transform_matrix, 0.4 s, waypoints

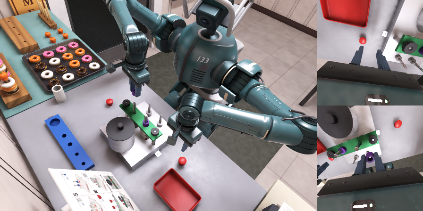R 392 -19 198, 0 0 -100, -8 -100 0, 24. L 377 227 126, 0 0 -100, 2 -100 0, 38. Base. Camera 716 426 771, -46 -45 -76, -76 64 8
right matrix: 0.997 -0.077 0.005 0.392 -0.077 -0.997 -0.001 -0.019 0.005 0.001 -1.000 0.198; gripper: 0.024
left matrix: 1.000 0.020 -0.003 0.377 0.021 -1.000 0.001 0.227 -0.003 -0.001 -1.000 0.126; gripper: 0.038
base: 0.000 0.000 0.000

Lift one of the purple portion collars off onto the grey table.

right matrix: 0.928 -0.373 0.003 0.317 -0.373 -0.928 -0.003 -0.106 0.004 0.001 -1.000 0.084; gripper: 0.000
left matrix: 1.000 0.020 -0.004 0.403 0.020 -1.000 0.001 0.140 -0.004 -0.001 -1.000 0.200
